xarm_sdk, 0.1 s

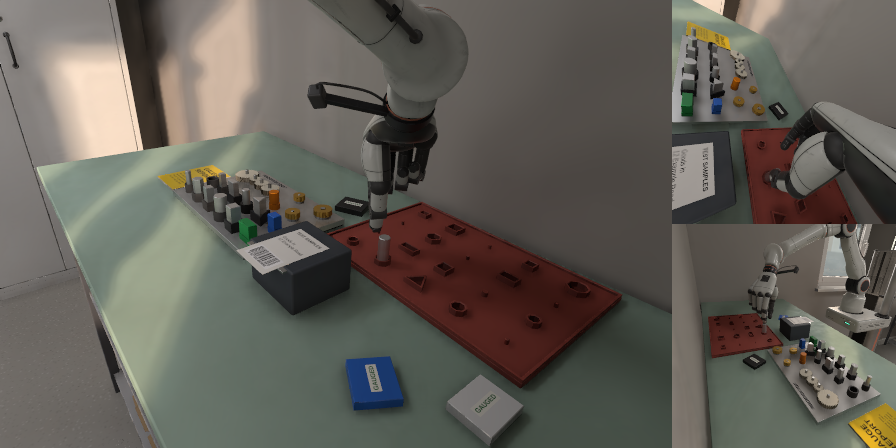R 722 112 100, 0 2 -100, 66 75 1, 24, tips 21 35 176, 21 99 178, 9 61 105, -14 56 94, -30 55 84. Base. Camera 278 -320 394, 57 68 -46, 78 -63 3
arm.set_servo_cartesian([721.7, 112.4, 100.0, 179.4, -0.7, 138.5])
arm.set_gripper_position(151)
arm.move_thumb(21.1, 34.8, 176.1)
arm.move_index(21.3, 99.0, 178.2)
arm.move_middle(9.0, 61.4, 105.4)
arm.move_ring(-13.9, 56.5, 94.3)
arm.move_little(-30.0, 55.2, 84.3)
base.move(0.0, 0.0, 0.0)

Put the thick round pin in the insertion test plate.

arm.set_servo_cartesian([728.5, 93.3, 93.2, 179.8, -0.6, 138.4])
arm.move_thumb(21.3, 34.5, 176.1)
arm.move_index(21.0, 98.3, 178.1)
arm.move_middle(8.9, 61.7, 105.8)
arm.move_ring(-13.9, 56.6, 94.2)
arm.move_little(-29.7, 55.2, 84.2)
base.move(0.0, 0.1, 0.0)
